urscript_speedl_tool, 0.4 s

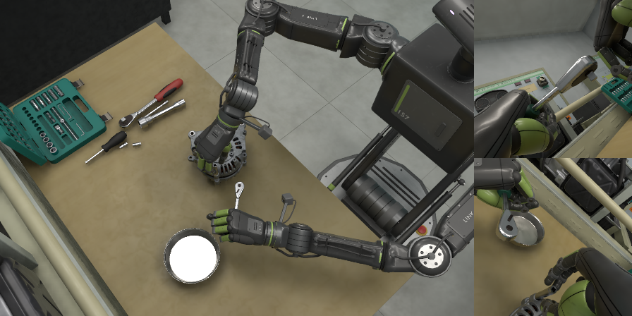R -64 1072 556, -1 100 -1, -73 -2 -69, 19, tips 15 30 124, 23 64 125, 7 64 125, -10 40 66, -22 39 59. L -77 1063 389, -89 46 8, 45 89 -7, 0, tips 24 -67 106, 21 -45 62, 6 -40 64, -10 -39 62, -18 -34 50. Camera 1968, -1 88 47, 100 1 0

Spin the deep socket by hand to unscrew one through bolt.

speedl(in_tool([0.002, 0.002, 0.001, 0.01, 0.01, 1.99]), a=5) # right
rq_move(203) # right
set_thumb([0.000, 0.000, 0.000]) # right
set_index([0.000, 0.000, 0.000]) # right
set_middle([0.000, 0.000, 0.000]) # right
set_ring([0.000, 0.000, 0.000]) # right
set_little([0.000, 0.000, 0.000]) # right
speedl(in_tool([0.000, 0.000, 0.000, 0.00, 0.00, 0.00]), a=5) # left
rq_move(255) # left
set_thumb([0.000, 0.000, 0.000]) # left
set_index([0.000, 0.000, 0.000]) # left
set_middle([0.000, 0.000, 0.000]) # left
set_ring([0.000, 0.000, 0.000]) # left
set_little([0.000, 0.000, 0.000]) # left
